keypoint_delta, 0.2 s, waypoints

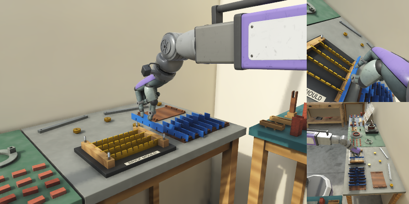R -25 246 740, -1 100 -1, -63 0 78, 4, tips 15 29 122, 16 63 122, 7 33 70, -8 29 64, -17 31 57. Base. Camera 337, 0 27 96, 100 1 0

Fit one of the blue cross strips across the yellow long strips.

R489517492496500502502500495t501506498i500497499m500500504r500501502l501500504 B500500500
